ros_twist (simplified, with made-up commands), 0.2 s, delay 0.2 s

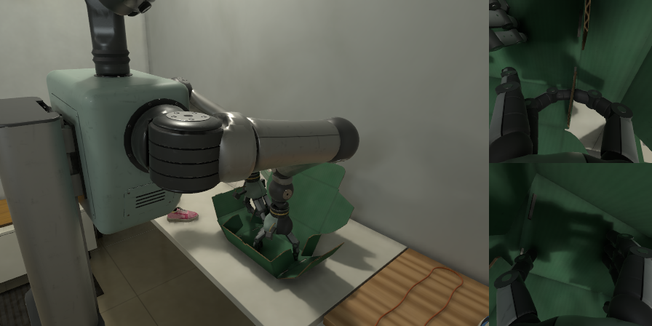R 502 -32 19, 1 1 -100, -51 86 1, 109, tips 0 -64 144, 23 63 146, 0 62 146, -23 61 146. L 552 127 58, 7 -14 -99, 1 99 -14, 0, tips 0 12 128, 23 -87 141, 0 -3 130, -23 -90 139. Base. Camera -161 -653 702, 59 71 -38, 78 -63 2

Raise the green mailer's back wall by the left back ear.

right_twist: {linear: {x: 0.000, y: 0.000, z: 0.000}, angular: {x: 0.00, y: 0.00, z: 0.00}}
right_gripper: {position: 0.094}
right_thumb: {thumb_x: 0.000, thumb_y: 0.000, thumb_z: 0.000}
right_index: {index_x: 0.000, index_y: 0.000, index_z: 0.000}
right_middle: {middle_x: 0.000, middle_y: 0.000, middle_z: 0.000}
right_ring: {ring_x: 0.000, ring_y: 0.000, ring_z: 0.000}
left_twist: {linear: {x: -0.006, y: 0.002, z: -0.002}, angular: {x: -0.01, y: 0.02, z: 0.00}}
left_gripper: {position: 0.000}
left_thumb: {thumb_x: 0.000, thumb_y: 0.000, thumb_z: 0.000}
left_index: {index_x: 0.000, index_y: 0.000, index_z: 0.000}
left_middle: {middle_x: 0.000, middle_y: 0.000, middle_z: 0.000}
left_ring: {ring_x: 0.000, ring_y: 0.000, ring_z: 0.000}
cmd_vel: {linear: {x: 0.000, y: 0.000}, angular: {z: 0.00}}
